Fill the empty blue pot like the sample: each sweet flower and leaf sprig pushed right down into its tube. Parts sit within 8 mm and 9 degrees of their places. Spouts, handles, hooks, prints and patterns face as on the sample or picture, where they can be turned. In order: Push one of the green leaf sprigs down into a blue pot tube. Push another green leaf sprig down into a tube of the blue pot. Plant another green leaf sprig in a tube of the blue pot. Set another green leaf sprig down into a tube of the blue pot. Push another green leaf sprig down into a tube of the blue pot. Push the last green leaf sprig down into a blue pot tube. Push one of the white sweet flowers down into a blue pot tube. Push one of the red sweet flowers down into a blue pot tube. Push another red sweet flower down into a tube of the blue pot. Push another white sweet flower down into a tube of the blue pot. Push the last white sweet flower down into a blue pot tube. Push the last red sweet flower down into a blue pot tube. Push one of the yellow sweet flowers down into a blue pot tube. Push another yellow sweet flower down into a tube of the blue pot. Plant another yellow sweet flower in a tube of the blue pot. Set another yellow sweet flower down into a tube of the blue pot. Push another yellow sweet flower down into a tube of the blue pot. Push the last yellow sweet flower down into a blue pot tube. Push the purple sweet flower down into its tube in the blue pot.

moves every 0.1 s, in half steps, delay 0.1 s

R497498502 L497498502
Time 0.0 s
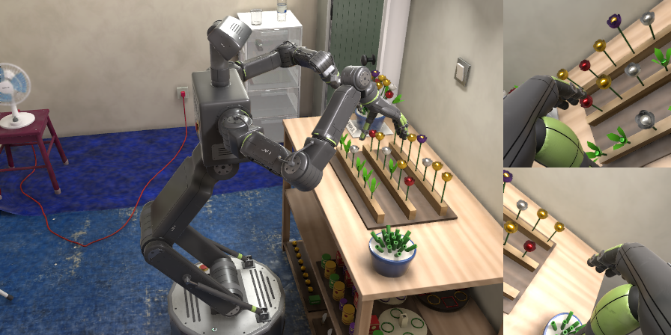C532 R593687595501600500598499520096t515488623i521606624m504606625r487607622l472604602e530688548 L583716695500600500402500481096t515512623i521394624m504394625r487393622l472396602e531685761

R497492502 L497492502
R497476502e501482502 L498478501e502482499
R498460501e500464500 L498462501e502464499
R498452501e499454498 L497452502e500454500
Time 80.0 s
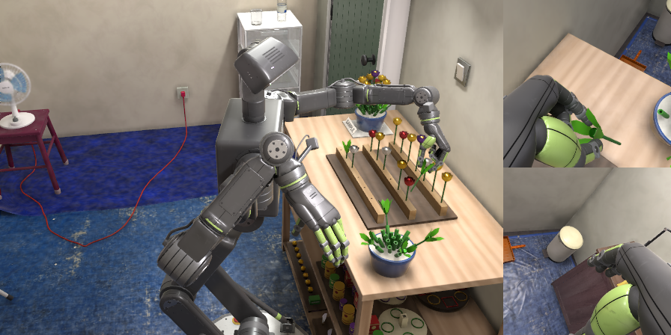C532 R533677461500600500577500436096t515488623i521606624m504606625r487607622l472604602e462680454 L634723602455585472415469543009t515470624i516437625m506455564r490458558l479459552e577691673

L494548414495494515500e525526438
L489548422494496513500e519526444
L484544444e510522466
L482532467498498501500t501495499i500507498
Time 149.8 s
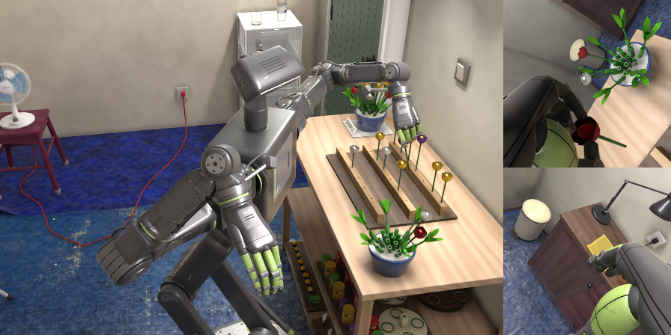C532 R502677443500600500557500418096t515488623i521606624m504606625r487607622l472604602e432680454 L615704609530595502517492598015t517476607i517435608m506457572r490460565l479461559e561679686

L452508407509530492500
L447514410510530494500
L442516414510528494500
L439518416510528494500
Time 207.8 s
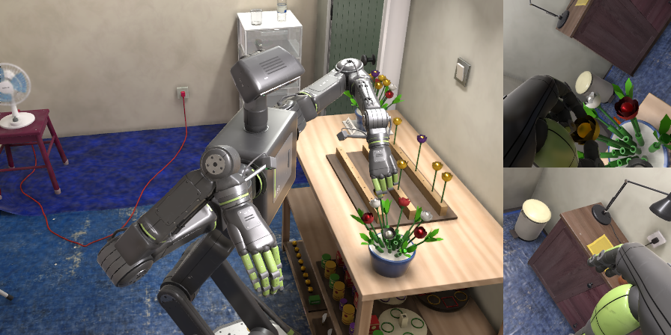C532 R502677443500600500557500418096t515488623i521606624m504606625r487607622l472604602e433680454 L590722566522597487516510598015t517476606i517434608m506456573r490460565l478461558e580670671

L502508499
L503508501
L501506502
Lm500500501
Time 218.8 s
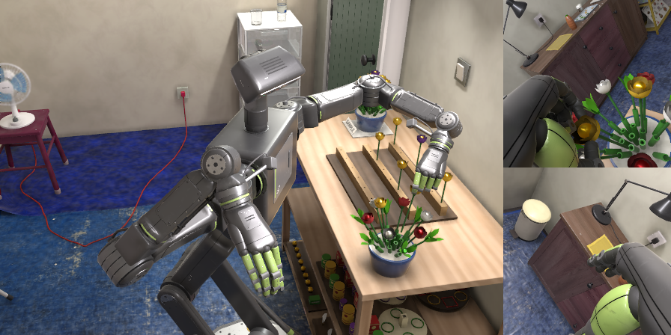C532 R502677443500600500557500418096t515488623i521606624m504606625r487607622l472604602e433680454 L616720567478597487545522587015t517476607i517435608m506457573r491460564l479461558e594677652

hold
L499498503
L500498504r499500501
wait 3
L494500501
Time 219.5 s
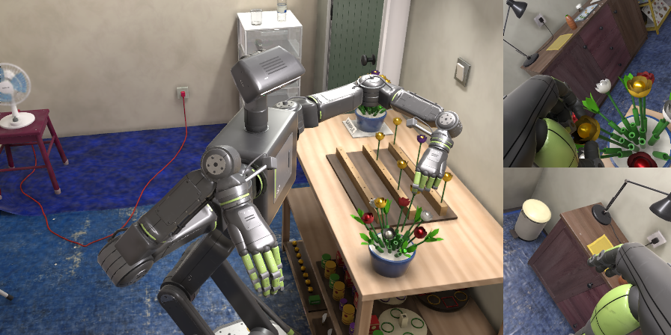C532 R502677443500600500557500418096t515488623i521606624m504606625r487607622l472604602e433680454 L616720568478597487545522587015t517476607i517435608m506457573r490460565l479461558e594677652

L491502501
L493506500
L496508500
L496510500
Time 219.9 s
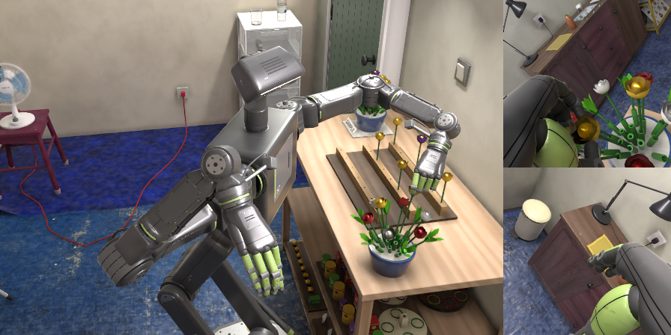C532 R502677443500600500557500418096t515488623i521606624m504606625r487607622l472604602e433680454 L615721567478597487545522587015t517476607i517435608m506457573r490460565l479461558e594677653

L496512500
hold
Lt500500499
hold
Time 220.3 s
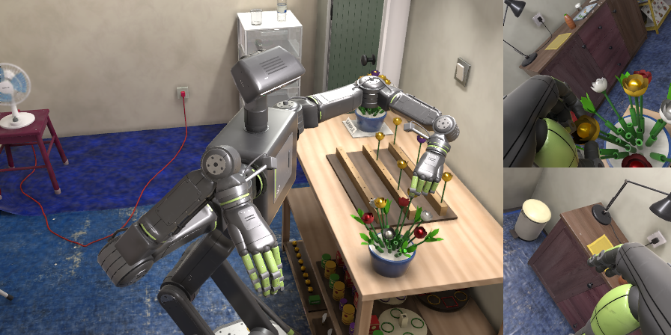C532 R502677443500600500557500418096t515488623i521606624m504606625r487607622l472604602e433680454 L614723567478597487545522587015t517476606i517435608m506457573r490460565l479461558e594678653

hold
L498506501t500498499i501502499m500500499r500500499
L496512500m500500498r500499498l500500499
L496518500i500502499m500500497r500500497l500500498
L494520499r500500497
L494524499t500499500i500502500m500500499r500499498l501499498e502502496
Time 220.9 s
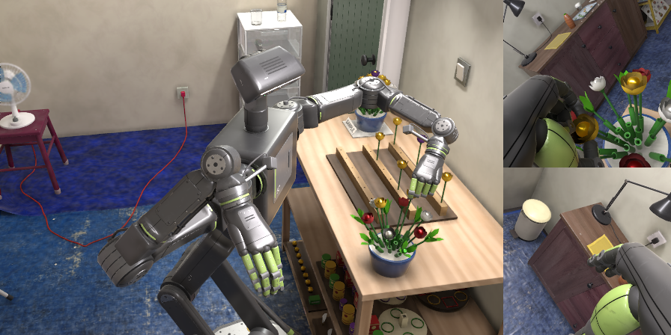C532 R502677443500600500557500418096t515488623i521606624m504606625r487607622l472604602e433680454 L614726567479597487545522587014t517475606i518436607m506456569r490460563l478461557e594680653

L493526500
L492526498r500499499
L494522499t500498500i500502500m500500499
L497512499
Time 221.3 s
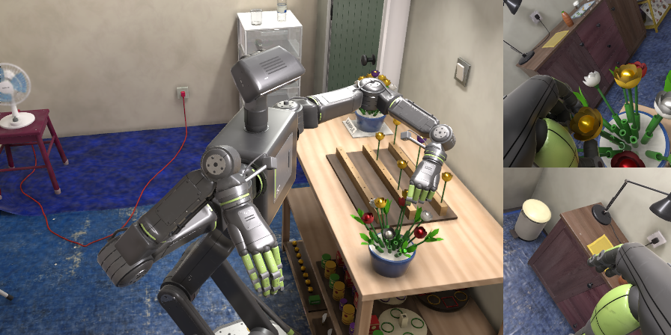C532 R502677443500600500557500418096t515488623i521606624m504606625r487607622l472604602e432680454 L612732566478597487545522587012t517474606i518438607m506456569r490459561l479460555e594681652

Lt500496501i500500501m500500506r500501505l500501504
Lt500495501i500500501
Lt500499500i500501500m500500505l500501503
Lt500499499i500503499m500500499r500500499l500500499
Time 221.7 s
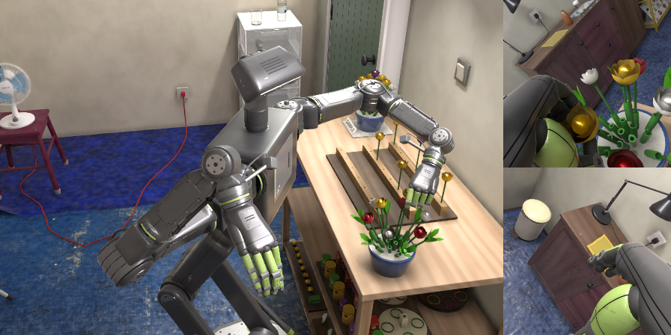C532 R502677443500600500557500418096t515488623i521606624m504606625r487607622l472604602e432680454 L612733566478597487545522587008t517470607i518438608m506457573r490460565l479461558e594681652

Li500501499m499500500r500500501l500500501
Lt500498499i500501499m500500498r500500499l500500499
Lt499511502i498486501m500500501r500500501l500500501
Lt499514501i498483501
L499496503t498512501
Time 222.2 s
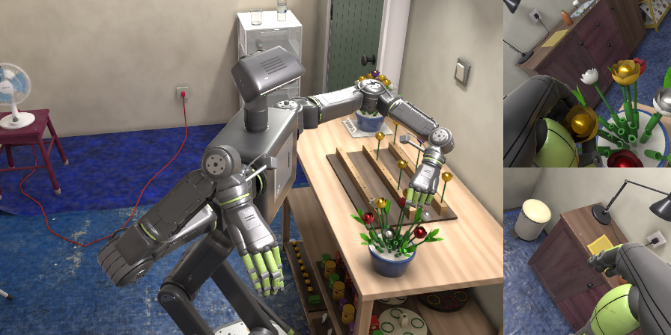C532 R502677443500600500557500418096t515488623i521606624m504606625r487607622l472604602e432680454 L612733566478597487545522587009t517471606i518437607m506457573r490460565l478461559e594681652

Lt499505499
hold
hold
hold
hold
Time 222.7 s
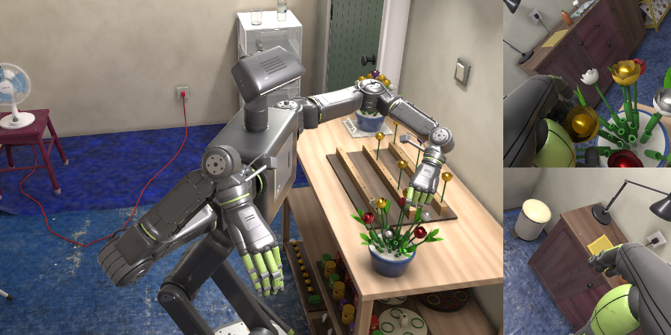C532 R502677443500600500557500418096t515488623i521606624m504606625r487607622l472604602e432680454 L612732566478597487545522587028t516482606i516423608m506457574r490460566l478461559e594681652

L499496503
L501494502
L501494502
L499492503
L499488503
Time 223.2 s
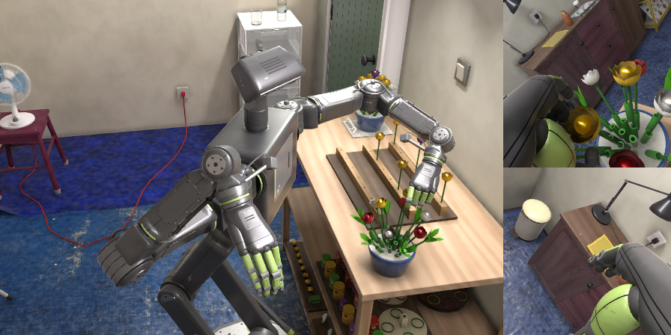C532 R502677443500600500557500418096t515488623i521606624m504606625r487607622l472604602e432680454 L612732566478597487545522587028t516482606i516423608m506457574r490460566l478461559e594681652

L502482503
L505478504
L505476504
L503480505
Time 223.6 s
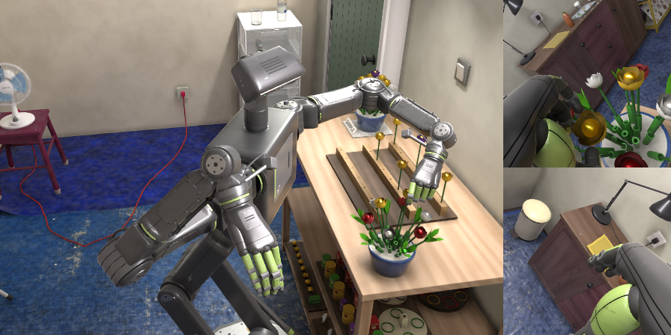C532 R502677443500600500557500418096t515488623i521606624m504606625r487607622l472604602e432680454 L613728567478597487545522587028t516482606i516423608m506457574r490460566l478461559e594680653

L503484505
L502490503
hold
L498498501
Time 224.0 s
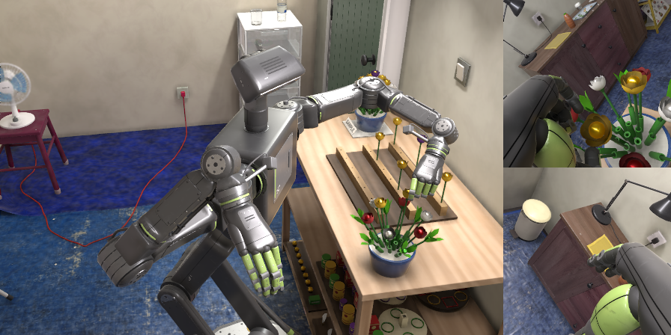C532 R502677443500600500557500418096t515488623i521606624m504606625r487607622l472604602e432680454 L614725567478597487545522587028t516482606i516423608m506457574r490460566l478461559e594679653

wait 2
L495498508
L491498512
L491498515
L491498515
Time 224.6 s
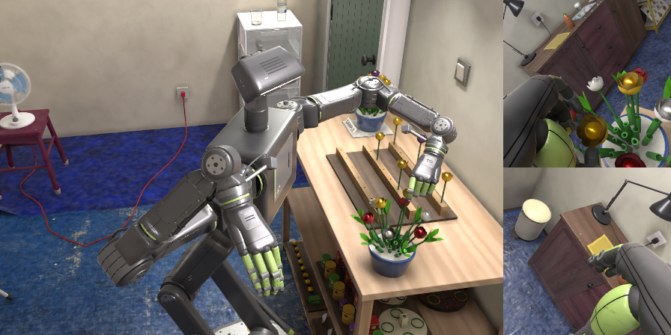C532 R502677443500600500557500418096t515488623i521606624m504606625r487607622l472604602e432680454 L613725568478597487545522587028t516482606i516423608m506457574r490460566l478461559e593679654

L493498511
L495498508
hold
hold
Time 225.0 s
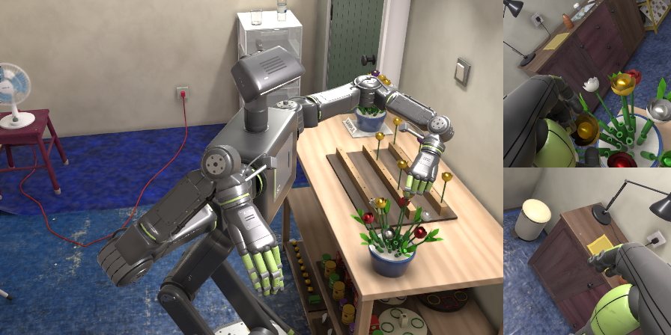C532 R502677443500600500557500418096t515488623i521606624m504606625r487607622l472604602e432680454 L612725570478597487545522587028t516482606i516423608m506457574r490460566l478461559e592679656

hold
Lt501495500i500505500
hold
Li501505500
Li501505500
hold
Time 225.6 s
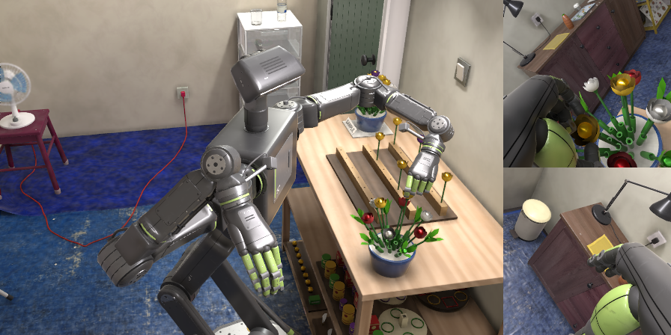C532 R502677443500600500557500418096t515488623i521606624m504606625r487607622l472604602e432680454 L612725570478597487545522587021t516478606i517428608m506457574r490460566l478461559e592679656

Li500501500
Lt500501500i500502499r500500499
Lm500500497r500500497l501500498
Lt500498499i500504499
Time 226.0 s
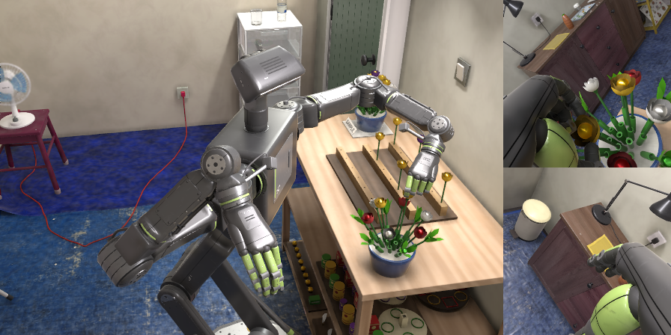C532 R502677443500600500557500418096t515488623i521606624m504606625r487607622l472604602e432680454 L612725570478597487545522587020t517479607i517431608m506457574r490460565l478461559e592679656

Li500503499m500500497r500500497l501500497
Lm500500497r500499498
Lt500498500r500499498l500499498
L500498500
L502498499
L504498495
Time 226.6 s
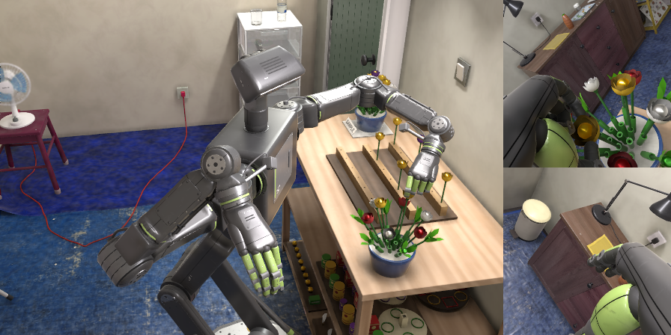C532 R502677443500600500557500418096t515488623i521606624m504606625r487607622l472604602e432680454 L612725570478597487545522587018t517477607i517432608m506457569r490459561l479460555e592679656

L506498494
L506500491
L508500490
L507498493
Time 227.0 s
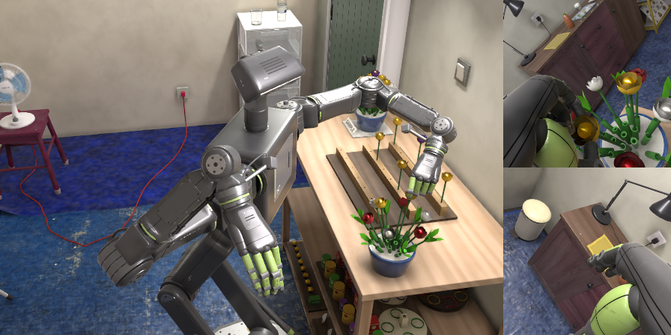C532 R502677443500600500557500418096t515488623i521606624m504606625r487607622l472604602e432680454 L613725568478597487545522587017t517476606i517432607m506457569r490459561l479460555e593679654

L504498495t500499499i500503499m500499499e505492490
L503498498
hold
hold
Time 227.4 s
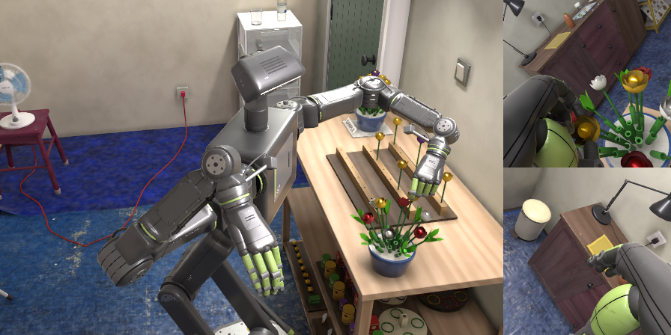C532 R502677443500600500557500418096t515488623i521606624m504606625r487607622l472604602e432680454 L615725567478597487545521587017t517476606i517432607m506456568r490459561l479460555e594678652

L498498501
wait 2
L497502502
L497506502
L497510502
L497512499t500499500i500502500
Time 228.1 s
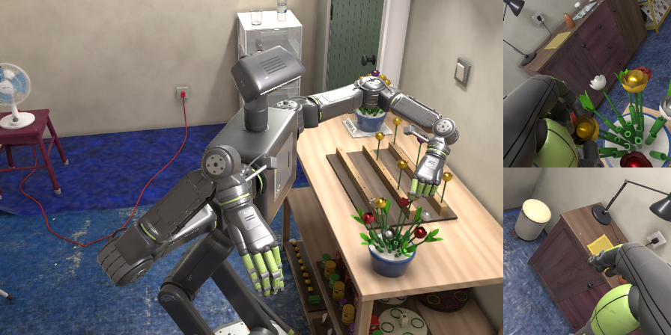C532 R502677443500600500557500418096t515488623i521606624m504606625r487607622l472604602e432680454 L614726567478597487545522587016t517476606i517433607m506456568r490459561l479460555e594679652

L497512499
L496516500t500498500r500500499
L494520501i500502500
L496522500
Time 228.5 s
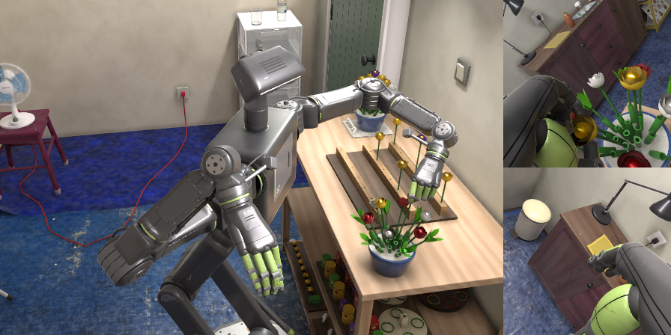C532 R502677443500600500557500418096t515488623i521606624m504606625r487607622l472604602e432680454 L614728566478597487545522587015t517475606i517434607m506456567r490459561l479460555e594680652

L494522499
L494518499
L496512500
hold
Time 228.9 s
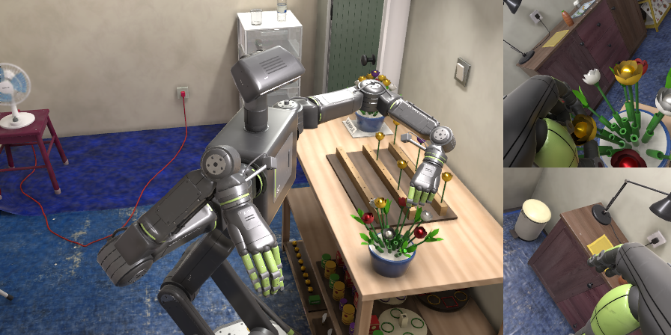C532 R502677443500600500557500418096t515488623i521606624m504606625r487607622l472604602e432680454 L613732566478597487545522587015t517475606i517434608m506456567r490459560l479460555e595681652

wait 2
L499502503i500501500
L499500503t500501500i500499500
Lt500502500i500498500
L499498503t499505500i499496500
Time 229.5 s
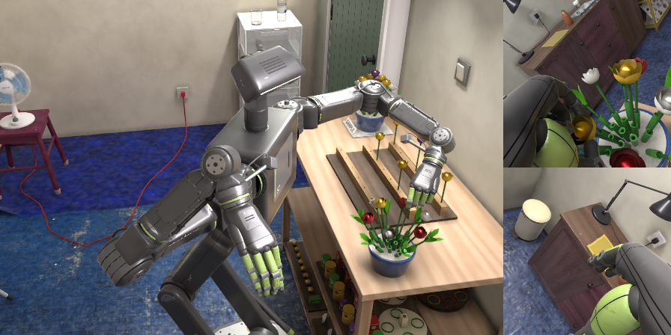C532 R502677443500600500557500418096t515488623i521606624m504606625r487607622l472604602e432680454 L613732566478597487545522587016t517476606i517433608m506456567r490459560l479460555e595682652

L501496502t499509501i499489500m500500502r500500501l500500501
L501490502t499507501m500500503r500500502l500501502
L506468506t499503500i499494500m500501505r500501503l500501503
L514448515500498500500m500501504r500501503e496476505
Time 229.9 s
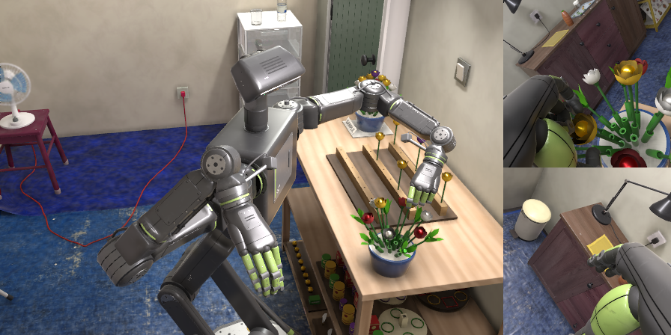C532 R502677443500600500557500418096t515488623i521606624m504606625r487607622l472604602e432680454 L613731566478597487545522587029t516484607i516423608m506456570r490459562l478460557e595681652

L532446537503488498500m500500503r500500502l500500502e491472515
L550456558508476497500r500500502e484474527
L559472572511468498500m500500501
L561488575511466495500l501500501
